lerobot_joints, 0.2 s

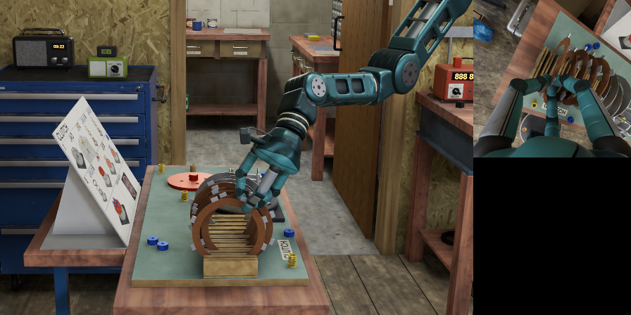R joints -41 40 54 22 -50 109, 573 412 153, 48 3 -87, 6 -100 0, 0, tips 0 -10 152, 5 3 151, -6 3 150. Torso joints 836. Base. Camera 581 1654 597, 1 -96 -27, -100 -2 2
{"j1.pos": -40.8, "j2.pos": 40.0, "j3.pos": 54.1, "j4.pos": 21.9, "j5.pos": -50.5, "j6.pos": 109.3, "grip.pos": 0, "thumb_x.pos": 0.0, "thumb_y.pos": -9.7, "thumb_z.pos": 152.3, "index_x.pos": 5.5, "index_y.pos": 3.2, "index_z.pos": 151.1, "middle_x.pos": -5.6, "middle_y.pos": 3.2, "middle_z.pos": 150.4, "t1.pos": 835.9, "forward.pos": 0.0, "left.pos": 0.0, "turn_left.pos": 0.0}

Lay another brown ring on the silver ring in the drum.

{"j1.pos": -40.7, "j2.pos": 39.8, "j3.pos": 55.7, "j4.pos": 21.6, "j5.pos": -51.9, "j6.pos": 109.7, "grip.pos": 27, "thumb_x.pos": 0.0, "thumb_y.pos": 22.1, "thumb_z.pos": 129.1, "index_x.pos": -27.3, "index_y.pos": -15.7, "index_z.pos": 118.2, "middle_x.pos": 26.5, "middle_y.pos": -15.5, "middle_z.pos": 119.2, "t1.pos": 835.9, "forward.pos": 0.0, "left.pos": 0.0, "turn_left.pos": 0.0}
